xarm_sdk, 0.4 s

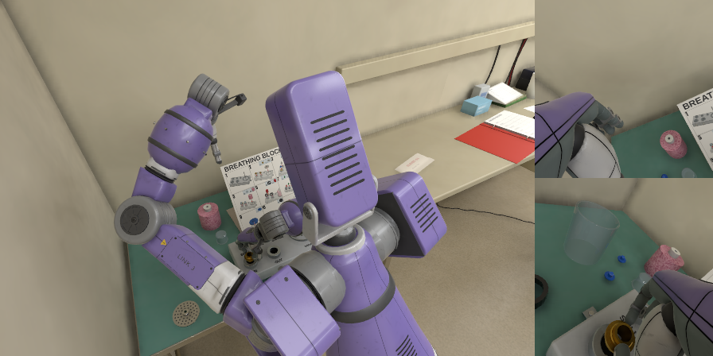R 392 21 85, -3 3 -100, 98 17 -2, 15, tips 16 26 106, 17 67 109, 6 45 63, -10 43 56. L 486 49 480, 0 0 -100, -100 0 0, 96, tips 15 12 123, 21 -106 124, 4 -106 125, -13 -107 122. Base. Camera -171 349 910, 63 -48 -61, -64 -76 -7
right.set_servo_cartesian([392.0, 21.5, 85.1, -178.7, -2.1, 99.9])
right.set_gripper_position(131)
right.move_thumb(16.3, 26.3, 106.5)
right.move_index(17.0, 67.5, 108.6)
right.move_middle(6.2, 44.8, 63.0)
right.move_ring(-9.8, 43.1, 55.8)
left.set_servo_cartesian([486.4, 49.5, 479.9, -180.0, -0.1, -90.0])
left.set_gripper_position(850)
left.move_thumb(15.1, 12.0, 123.1)
left.move_index(21.1, -105.7, 124.2)
left.move_middle(4.0, -106.2, 125.3)
left.move_ring(-12.5, -106.9, 121.5)
base.move(0.0, 0.0, 0.0)

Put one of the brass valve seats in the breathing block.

right.set_servo_cartesian([393.5, 20.9, 61.9, -178.3, -3.2, 99.9])
right.set_gripper_position(0)
right.move_thumb(17.0, 31.9, 104.6)
right.move_index(18.2, 61.0, 106.0)
right.move_middle(6.2, 44.9, 63.0)
right.move_ring(-9.8, 43.2, 55.8)
left.set_servo_cartesian([486.3, 49.5, 480.1, -179.9, -0.1, -90.0])
